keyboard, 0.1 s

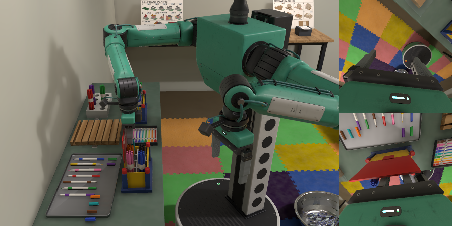R -148 682 1052, 0 100 -1, -5 1 100, 31. L 155 530 689, 0 100 0, -44 0 90, 110. Base. Camera 850, 0 48 88, 100 0 0

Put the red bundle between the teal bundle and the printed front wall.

R> r21 w5 x1
